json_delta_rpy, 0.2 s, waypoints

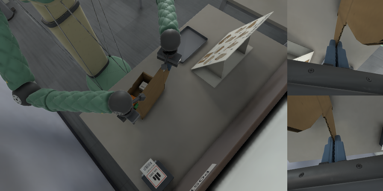R 734 -304 200, 3 0 -100, 100 -7 3, 2. L 730 27 199, 3 0 -100, -100 -7 -3, 2. Base. Camera 941 -374 929, -29 25 -93, 80 59 -9

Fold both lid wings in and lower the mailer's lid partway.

{"right": {"position": {"x": -2.7, "y": 0.2, "z": 0.5}, "rotation": {"roll": 0.0, "pitch": 0.0, "yaw": -0.5}, "grip": 0.00}, "left": {"position": {"x": -2.4, "y": -0.3, "z": 0.1}, "rotation": {"roll": 0.1, "pitch": -0.1, "yaw": 0.5}, "grip": 0.00}}
